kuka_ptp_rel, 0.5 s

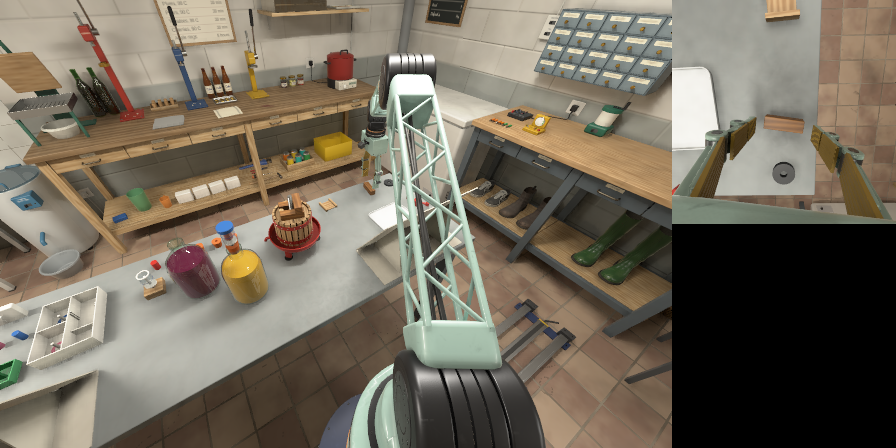R joints 31 66 57 0 58 -113, 907 -536 856, 0 0 -100, 99 -15 0, 108. Torso joints 155. Camera 51 169 1588, 62 -36 -70, -50 -86 0

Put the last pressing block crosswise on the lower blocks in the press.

PTP_REL {A1 0.06, A2 1.47, A3 0.78, A4 0.01, A5 -2.78, A6 -0.07}
